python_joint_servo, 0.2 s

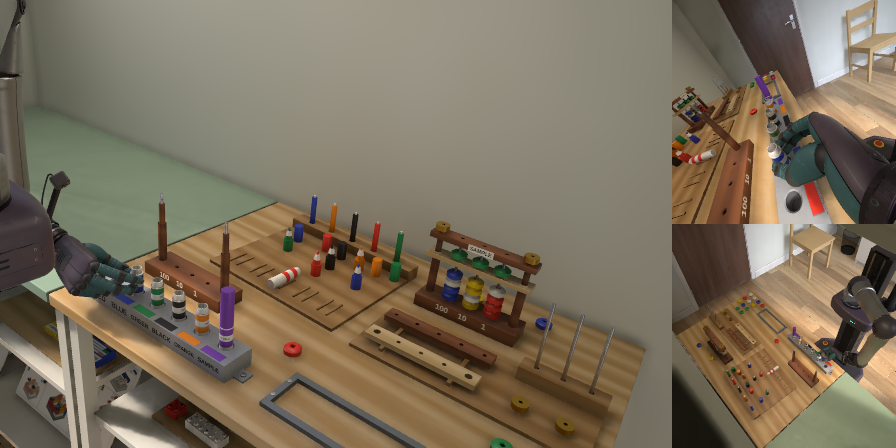R joints -54 75 1 109 122 -64 75, 348 70 64, 76 -40 -52, -47 -88 1, 18, tips 14 29 125, 24 62 126, 6 61 126, -10 44 55, -22 42 51. Torso joints 762. Base. Camera -161 -701 616, 75 51 -42, 60 -79 11
arm.servo_j([-0.942, 1.313, 0.021, 1.908, 2.123, -1.124, 1.305])
arm.gripper.move(0.018)
arm.move_thumb(0.014, 0.029, 0.125)
arm.move_index(0.024, 0.062, 0.126)
arm.move_middle(0.006, 0.061, 0.126)
arm.move_ring(-0.010, 0.044, 0.055)
arm.move_little(-0.022, 0.042, 0.051)
torso.move(0.762)
base.move(0.000, 0.000, 0.000)

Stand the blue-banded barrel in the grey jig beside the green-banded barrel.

arm.gripper.move(0.025)
arm.move_thumb(0.014, 0.025, 0.125)
arm.move_index(0.024, 0.067, 0.126)
arm.move_middle(0.006, 0.066, 0.126)
